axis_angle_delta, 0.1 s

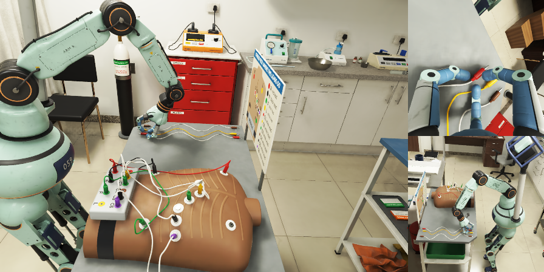R 332 239 7, -51 2 -86, -40 88 25, 25, tips 0 -20 132, 17 10 133, -17 10 132. Base. Camera 538 -828 631, 5 86 -50, 100 -2 6

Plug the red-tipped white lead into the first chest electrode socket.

position: -0.1 -0.1 -0.4; rotation: 0.42 0.76 0.50 0.2; gripper: 1.6; thumb: 0.0 0.4 0.1; index: -0.4 -0.3 0.0; middle: 0.4 -0.2 0.1
base: 0.0 0.0 0.0
